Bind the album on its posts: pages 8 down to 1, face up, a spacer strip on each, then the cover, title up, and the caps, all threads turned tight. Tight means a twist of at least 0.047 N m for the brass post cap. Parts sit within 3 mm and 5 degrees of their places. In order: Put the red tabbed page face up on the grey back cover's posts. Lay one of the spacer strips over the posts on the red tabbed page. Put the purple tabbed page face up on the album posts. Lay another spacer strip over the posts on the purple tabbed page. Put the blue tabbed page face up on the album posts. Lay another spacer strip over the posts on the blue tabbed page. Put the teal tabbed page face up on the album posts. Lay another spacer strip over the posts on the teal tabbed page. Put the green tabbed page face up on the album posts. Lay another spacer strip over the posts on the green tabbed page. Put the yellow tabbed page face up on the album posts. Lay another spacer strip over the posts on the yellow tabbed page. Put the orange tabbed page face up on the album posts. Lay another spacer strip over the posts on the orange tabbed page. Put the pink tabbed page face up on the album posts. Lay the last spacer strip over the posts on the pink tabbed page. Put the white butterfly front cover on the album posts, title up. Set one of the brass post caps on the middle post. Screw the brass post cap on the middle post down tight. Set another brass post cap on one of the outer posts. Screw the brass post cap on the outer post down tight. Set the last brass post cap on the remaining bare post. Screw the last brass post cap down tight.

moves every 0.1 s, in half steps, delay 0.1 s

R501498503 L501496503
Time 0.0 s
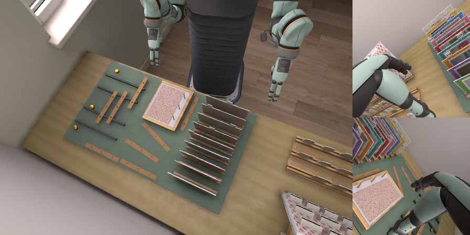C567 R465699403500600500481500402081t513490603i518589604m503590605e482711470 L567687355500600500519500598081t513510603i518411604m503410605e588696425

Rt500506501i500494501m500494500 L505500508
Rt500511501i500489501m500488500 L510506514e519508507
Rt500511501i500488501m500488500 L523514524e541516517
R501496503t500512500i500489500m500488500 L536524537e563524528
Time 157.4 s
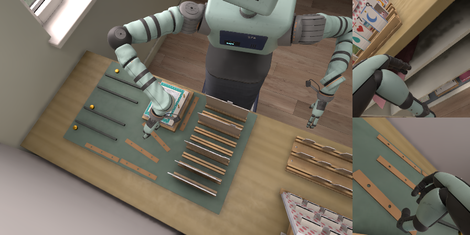C567 R452751338494600506426500433017t514519591i514560591m505537563e432675407 L634777361500600501526499597081t513510603i518411604m503410605e674730449

hold
hold
R499498502
R498498503
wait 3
R499504502
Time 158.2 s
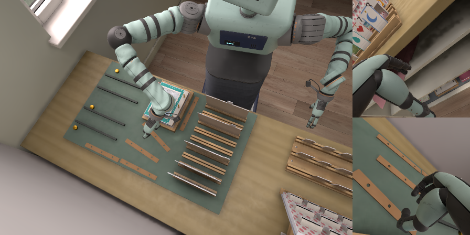C567 R452751338494600506426500433017t514519591i514560591m505537563e432675407 L634777361500600501526499597081t513510603i518411604m503410605e674730449

R499512502
R499526502
R499536502
R501540503
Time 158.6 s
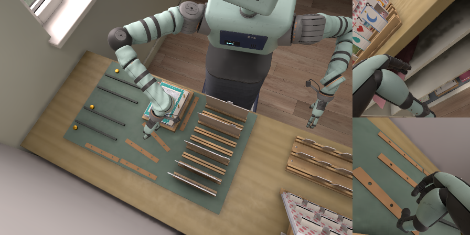C567 R451755338494600506426500433017t514519591i514560591m505537563e432677406 L634777361500600501526499597081t513510603i518411604m503410605e674730449

R501538503
R501530503
R499518502
R499510502
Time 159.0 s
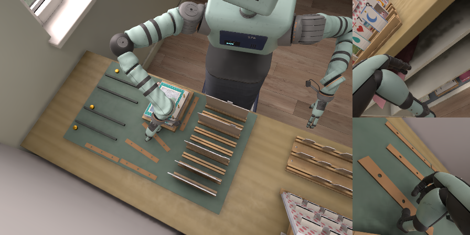C567 R451763338494600506426500433017t514519591i514560591m505537563e433681404 L634777361500600501526499597081t513510603i518411604m503410605e674730449

R501504503
hold
hold
Rt501502500i500498501
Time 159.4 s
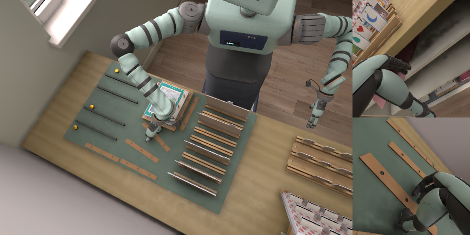C567 R451765338494600506426500433016t514519590i514560591m505537563e433682403 L634777361500600501526499597081t513510603i518411604m503410605e674730449

Rt501504500i500496501
hold
Rt500503500i500495501
Rt500502500i501495500
Rt500502500
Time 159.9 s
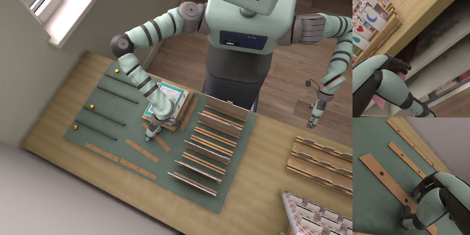C567 R451765338494600506426499433012t515523591i514558591m505537562e433682403 L634777361500600501526499597081t513510603i518411604m503410605e674730449

Rt500502500i501495500
Rt499497500i500495500
hold
Ri501496501
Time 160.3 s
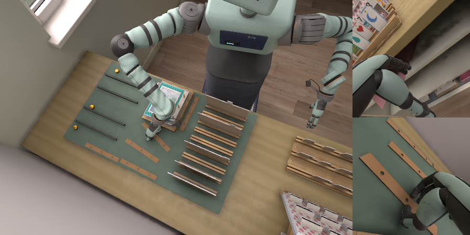C567 R451765338494600506426500433008t514524591i515554591m505536562e433682403 L634777361500600501526499597081t513510603i518411604m503410605e674730449

Rt500502500i500499500
Rt501505499i501497499m500500497
Ri500497499
Rt501504499
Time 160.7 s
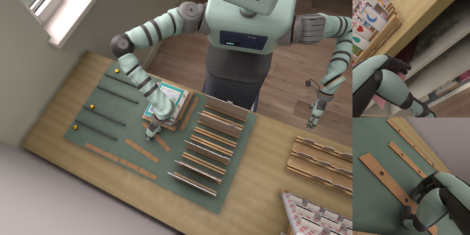C567 R451765338494600506426500433008t514524590i515552591m505536561e433682403 L634777361500600501526499597081t513510603i518411604m503410605e674730449

Rm500500497
hold
Rm500500497
hold
Rm500500498
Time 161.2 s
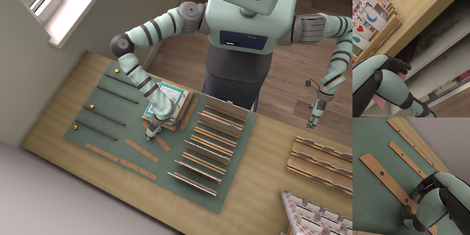C567 R451765338494600506426500433008t514524591i515552591m505537556e433682403 L634777361500600501526499597081t513510603i518411604m503410605e674730449

hold
hold
Rm500501499
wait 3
R501496503
R501486503
R502472501500502500500i501495498
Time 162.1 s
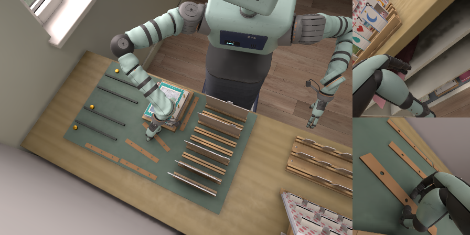C567 R451765338494600506426500433008t514524591i515552591m505537555e433682403 L634777361500600501526499597081t513510603i518411604m503410605e674730449

R508452503500508500500
R517438506498516499500
R527434510498526499500
R533436516498532499500
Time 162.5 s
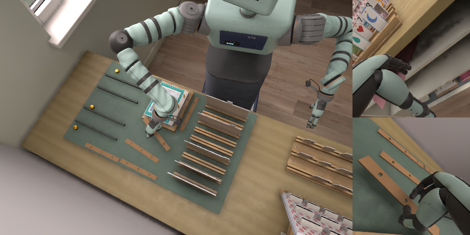C567 R454754339495600506420500440008t515524591i515552591m505537555e433677404 L634777361500600501526499597081t513510603i518411604m503410605e674730449

R534452524498536499500
R531468534497538501500
R529482540497540501500
R529488544497540498500
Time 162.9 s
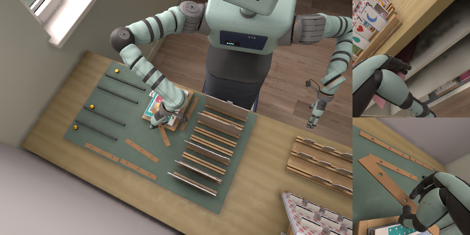C567 R461745345497600504407499463008t515524591i515552591m505537555e437671401 L634777361500600501526499597081t513510603i518411604m503410605e674730449

R529490547497538498500
R528490546498538499500
R529490544498540499500
R529492544498540499500t500504498
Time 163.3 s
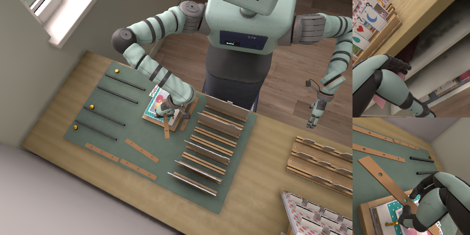C567 R467743354499600502400499492008t515524591i515552591m505537555e439670399 L634777361500600501526499597081t513510603i518411604m503410605e674730449

R529492544497538498500
R529492547497538498500
R528492546498538499500
R527494543498538499500
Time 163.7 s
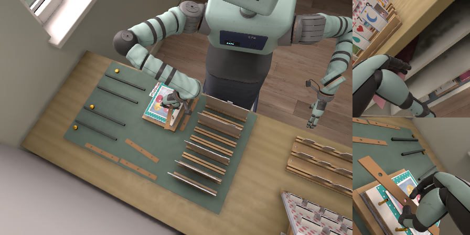C567 R474742364500600499402501521008t515524591i515552591m505537555e441670397 L634777361500600501526499597081t513510603i518411604m503410605e674730449

R523498535498532499500
R517504530498524499500
R510506518498514499500
R504506509500506500500
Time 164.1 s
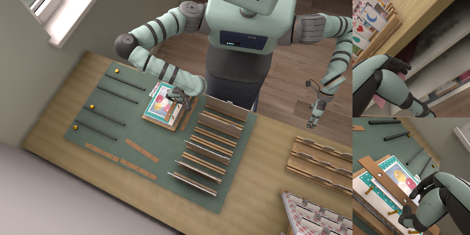C567 R478742371501600497409502542008t515524591i515552591m505537555e441673395 L634777361500600501526499597081t513510603i518411604m503410605e674730449

hold
R499500502
hold
hold
R504500500501500498500
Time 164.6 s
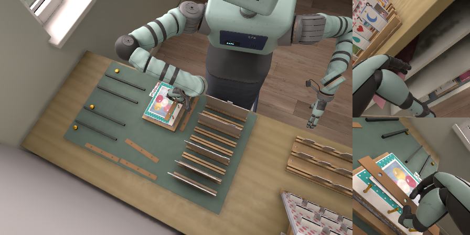C567 R479743371500600497410501543008t515524591i515552591m505537555e441674395 L634777361500600501526499597081t513510603i518411604m503410605e674730449

R508504498502498497500
R511508498500496496500
R511510498
R507508500
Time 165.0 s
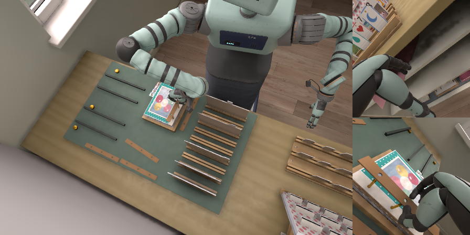C567 R481745370503600498409503542008t515524591i515552591m505537555e441675394 L634777361500600501526499597081t513510603i518411604m503410605e674730449

R503506502
R501504503t499504498
R499504502501498498500
R499504502
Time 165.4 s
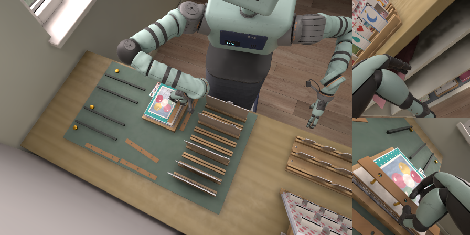C567 R481747370503600498409503541008t514524591i515552591m505537555e442677393 L634777361500600501526499597081t513510603i518411604m503410605e674730449

R499502502500500500500
hold
hold
R501496503
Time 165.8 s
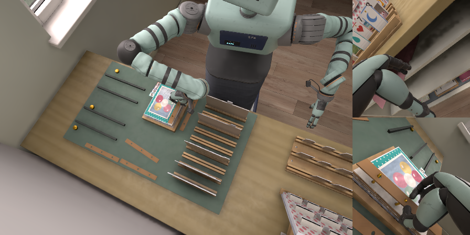C567 R481747370503600499409503541008t514524591i515552591m505537555e442678392 L634777361500600501526499597081t513510603i518411604m503410605e674730449

R499494502
R499490502
R501486503
R501482503
